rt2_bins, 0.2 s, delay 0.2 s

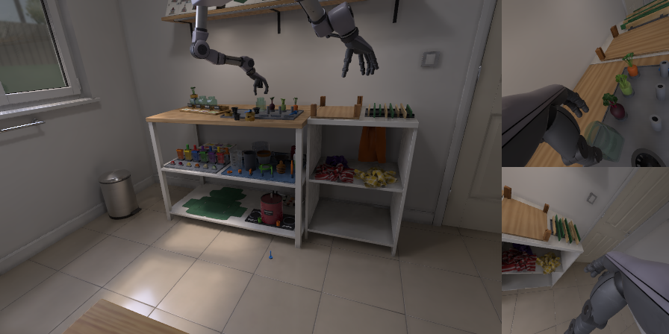R 354 -517 1130, 0 0 -100, 100 0 0, 96, tips 15 -12 123, 26 105 124, 5 106 125, -16 106 122, -40 102 103. L 371 293 992, 0 0 -100, -100 -8 0, 64, tips 15 -7 124, 24 -86 125, 5 -86 125, -11 -41 66, -27 -38 59. Base. Camera -526 -1335 1206, 40 83 -37, 89 -46 -6

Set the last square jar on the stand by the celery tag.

0 128 128 128 128 128 128 0 128 128 128 128 128 128 128 128 128 128 128 128 128 128 128 128 128 120 128 128 128 126 128 126 128 128 131 128 128 132 128 128 128 128 128 128 128 128 128 128
